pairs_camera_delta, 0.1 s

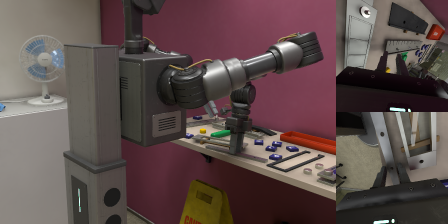R 247 140 1423, -11 99 9, 65 1 76, 31. L 209 6 1805, 41 86 -30, 49 -49 -72, 24. Base. Camera 468, 0 -98 -22

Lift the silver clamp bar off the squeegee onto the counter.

R: position x=+0 y=+1 z=+0 rotation rx=-0.1 ry=+0.0 rz=+0.0 grip=+6 | L: position x=+0 y=+0 z=+0 | base forward=+0 left=+0 turn_left=+0.0
